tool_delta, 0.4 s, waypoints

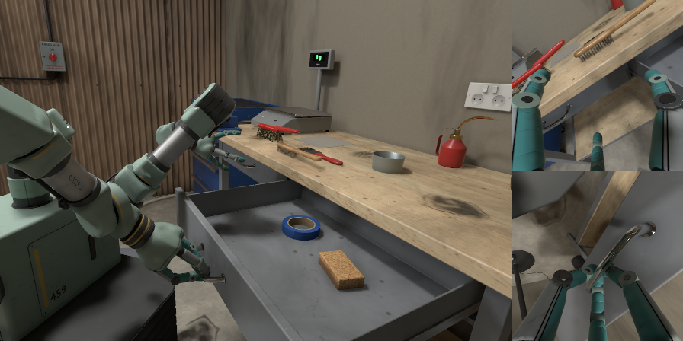R -98 399 548, 66 70 27, 62 -71 34, 0, tips 0 -7 147, 5 2 147, -4 2 147. L -69 288 1099, 90 30 32, 33 0 -94, 142, tips 0 82 147, 71 -41 147, -71 -41 147. Camera 447, 1 30 95, 100 -3 0

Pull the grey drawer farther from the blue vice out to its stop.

R498493492500500500544t500529479i466482467m534480466 L500500500500500500500
